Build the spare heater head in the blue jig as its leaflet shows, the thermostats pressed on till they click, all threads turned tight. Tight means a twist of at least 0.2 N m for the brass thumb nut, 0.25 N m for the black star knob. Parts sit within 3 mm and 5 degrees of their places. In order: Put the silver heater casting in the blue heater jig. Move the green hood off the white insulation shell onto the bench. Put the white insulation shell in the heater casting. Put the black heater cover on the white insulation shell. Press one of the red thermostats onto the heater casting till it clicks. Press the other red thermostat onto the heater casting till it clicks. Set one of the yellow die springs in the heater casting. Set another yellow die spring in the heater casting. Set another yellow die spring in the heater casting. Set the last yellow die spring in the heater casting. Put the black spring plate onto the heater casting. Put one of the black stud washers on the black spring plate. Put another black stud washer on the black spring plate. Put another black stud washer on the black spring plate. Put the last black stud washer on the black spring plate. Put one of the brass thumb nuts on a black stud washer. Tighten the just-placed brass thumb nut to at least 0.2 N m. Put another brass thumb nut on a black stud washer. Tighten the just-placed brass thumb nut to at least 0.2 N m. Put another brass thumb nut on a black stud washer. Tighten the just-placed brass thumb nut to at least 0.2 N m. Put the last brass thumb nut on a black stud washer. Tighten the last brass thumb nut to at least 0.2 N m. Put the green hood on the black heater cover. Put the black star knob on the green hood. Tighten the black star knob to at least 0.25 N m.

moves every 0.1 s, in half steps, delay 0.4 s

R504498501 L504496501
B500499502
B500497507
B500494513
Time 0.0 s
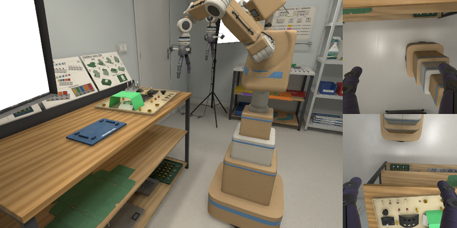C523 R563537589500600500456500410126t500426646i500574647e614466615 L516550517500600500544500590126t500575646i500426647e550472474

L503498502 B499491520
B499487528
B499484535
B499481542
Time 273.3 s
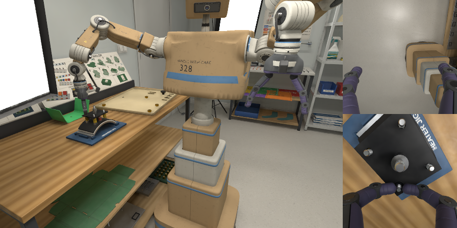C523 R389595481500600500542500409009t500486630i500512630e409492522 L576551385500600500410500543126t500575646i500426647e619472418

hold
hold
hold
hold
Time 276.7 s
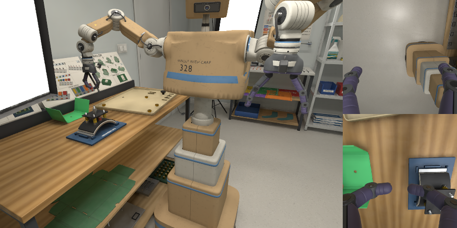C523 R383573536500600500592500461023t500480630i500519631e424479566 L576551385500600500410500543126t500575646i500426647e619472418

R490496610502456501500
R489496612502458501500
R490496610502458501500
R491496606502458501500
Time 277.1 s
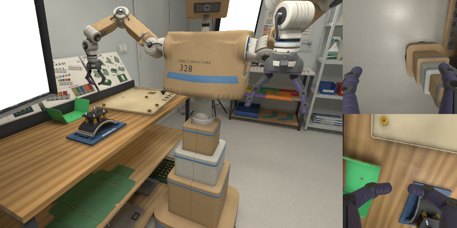C523 R381573559500600499600500490023t500480630i500519631e430477571 L575550385500600500410500543126t500575646i500426647e618472418

R492498598502462501500
R494496578502470501500
R498496553502480501500
R500496527502490501500
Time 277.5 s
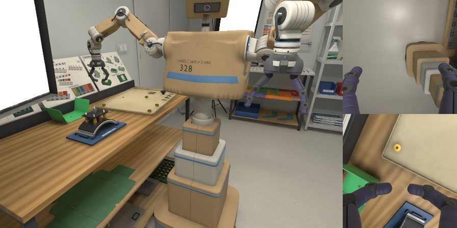C523 R378573581500600499598500521023t500480630i500519631e431478573 L575550385500600500410500543126t500575646i500426647e618472418

hold
hold
hold
hold
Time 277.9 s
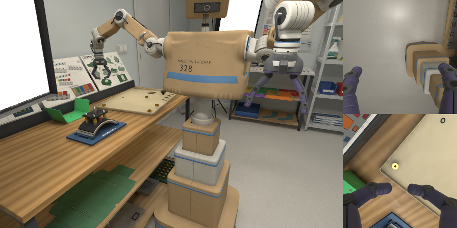C523 R377573593500600499593500536023t500480630i500519631e429480573 L575550385500600500410500543126t500575646i500426647e618472418

B499500500
B491500500
B478500500
B463500500
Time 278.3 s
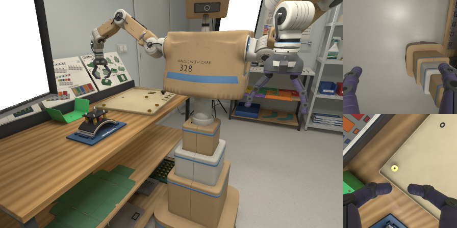C523 R377573593500600500593500536023t500480630i500519631e429480573 L575551385500600500410500543126t500575646i500426647e618472418

B451500500
B443500501
B438500501
B439500500
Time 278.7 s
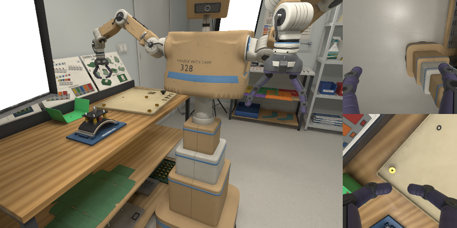C523 R381573603500600500593500536023t500480630i500519631e433480581 L580550394500600500410500543126t500575646i500426647e623472426

B442500500
B452500500
B466500500
B480500500
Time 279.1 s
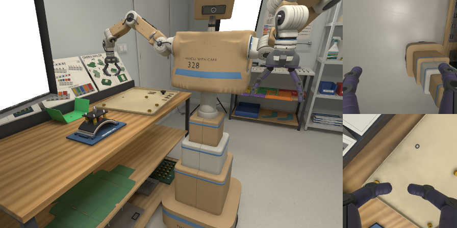C523 R391573623500600500593500536023t500480630i500519631e443480603 L590550414500600500410500543126t500575646i500426647e633472447

hold
hold
hold
hold
